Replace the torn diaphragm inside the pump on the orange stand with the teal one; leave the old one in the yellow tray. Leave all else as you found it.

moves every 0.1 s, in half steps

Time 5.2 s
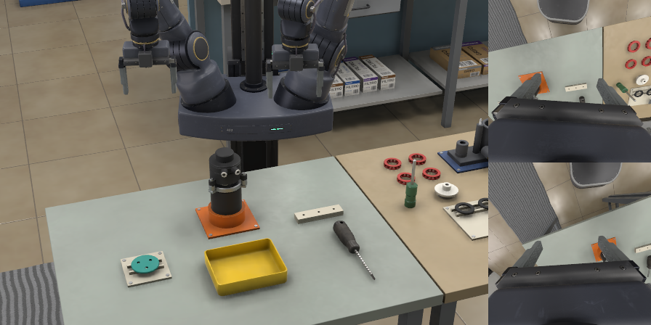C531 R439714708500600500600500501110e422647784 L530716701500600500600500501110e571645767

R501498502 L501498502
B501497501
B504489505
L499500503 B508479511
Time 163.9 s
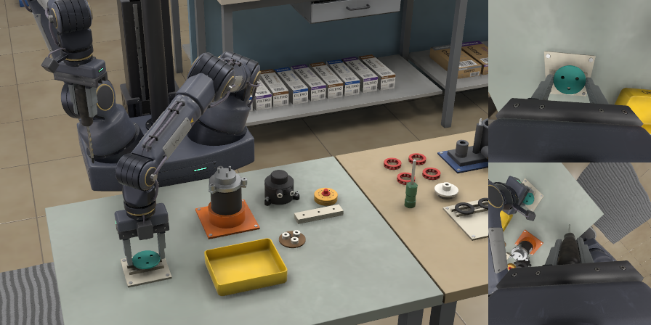C531 R409700653500600500410500543029e375642724 L441771612500600500596500529063e480688676

L536428538
L542418544
L546412549
L547416550
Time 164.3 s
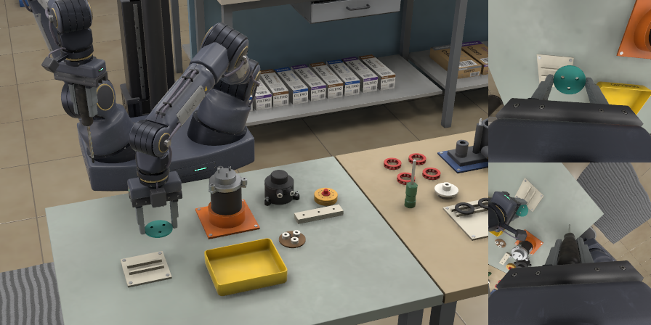C531 R409700653500600500410501543029e375642724 L450754620500600500596500529063e489672684

L548420552
L552432557e554446551
L557450561
L566468566
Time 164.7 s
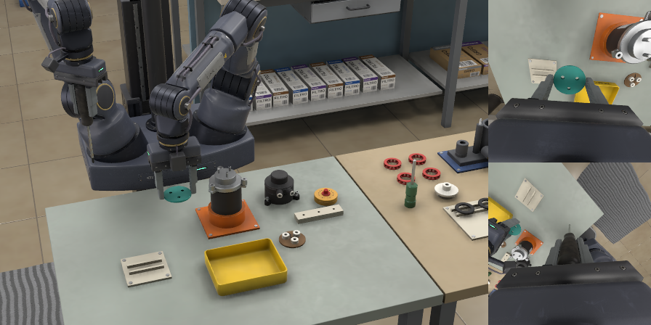C531 R409700653501600500410501543029e375642724 L461740632500600500596500529063e500659697

L569482573
L574492577
L574498577
L567502574
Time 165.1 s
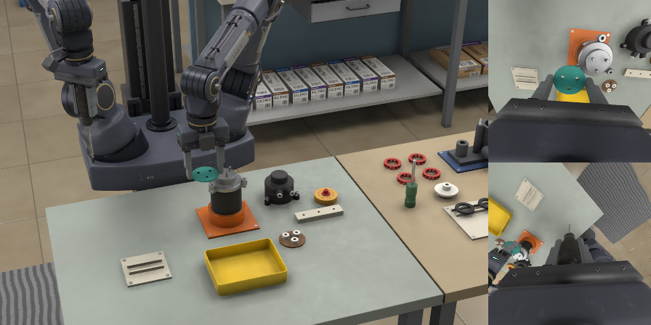C531 R409700653500600500410500543029e375642724 L477738648500600500596500529063e512651712

L559504565
L542508544
L523512524
L509508509
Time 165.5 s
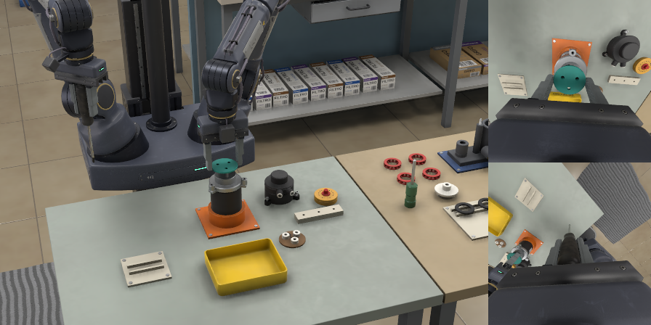C531 R409700653500600500410500543029e374642724 L486740658500600500596500529063e517648722

L502502504
hold
hold
L499500503
L499502503
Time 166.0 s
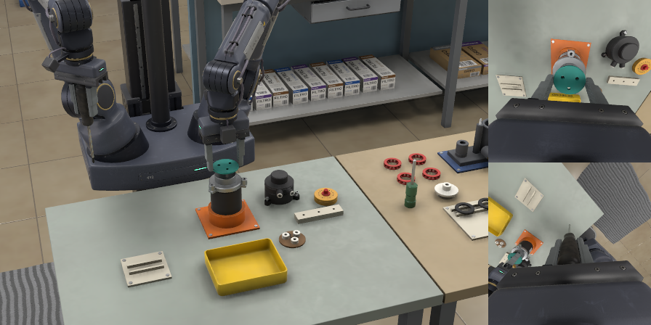C531 R409700653500600500410500543029e375642724 L486740658500600500596500529063e517648722

L499504503
L499506503
L501508502
L501510502
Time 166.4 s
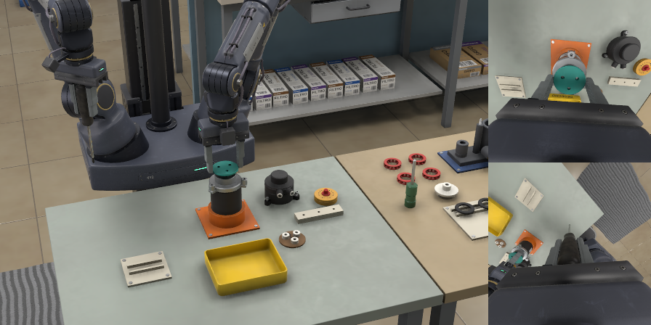C531 R409700653500600500410500543029e375642724 L486741658500600500596500529063e517648721

L499508503
L499508503
L501508502
L501508502
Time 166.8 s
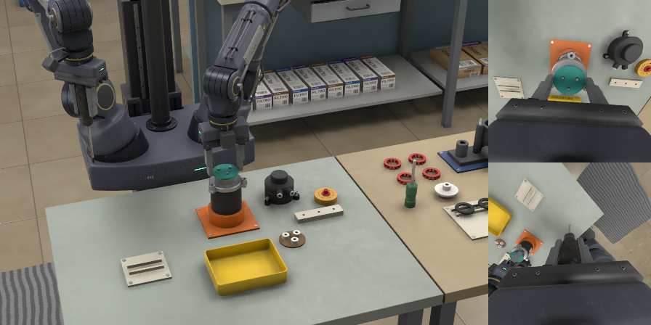C531 R409700653500600500410500543029e375642724 L486744658500600500596500529063e517648720

L499506503
hold
hold
L501498502
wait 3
L499500503500500500521
hold
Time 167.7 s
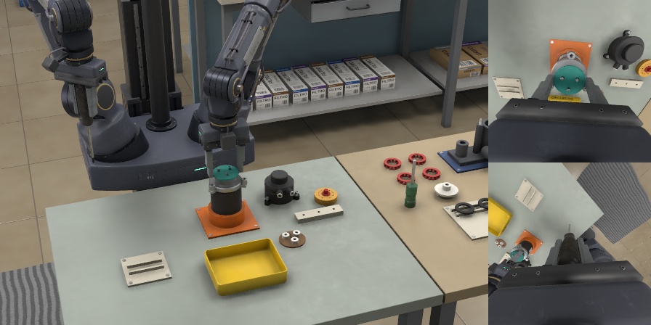C531 R409700653500600500410500543029e375642724 L486745658500600500596500529063e517648720

hold
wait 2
L501498502
hold
hold
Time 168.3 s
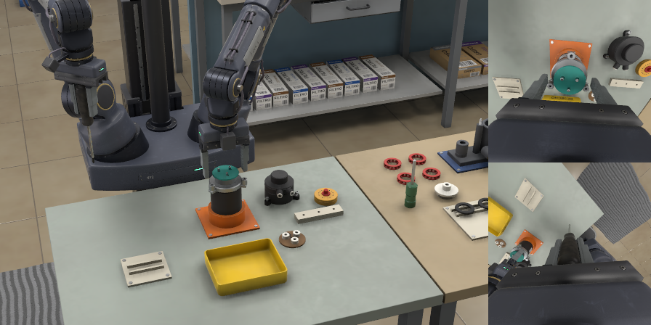C531 R409700653500600500410500543029e375642724 L486745658500600500596500529084e517648720

L499482503500502500460
L503466501500508500460
L524464490500516500460
L549474478500524500500
